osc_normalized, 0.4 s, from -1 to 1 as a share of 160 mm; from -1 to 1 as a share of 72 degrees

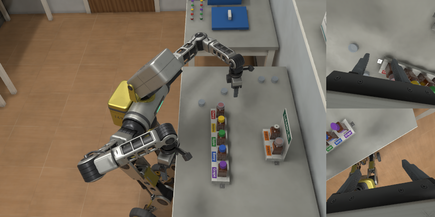R 281 -290 326, 0 0 -100, 0 -100 0, 110. L 390 350 139, 3 1 -100, 42 -91 1, 59. Base. Camera 588 -893 1469, -30 58 -76, 92 37 -8

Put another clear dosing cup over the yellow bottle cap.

[0.000, 0.000, 0.000, 0.000, 0.000, 0.000, -1.00, 0.258, 0.592, -0.180, 0.024, -0.041, 0.089, -0.07, 0.000, 0.000, 0.000]
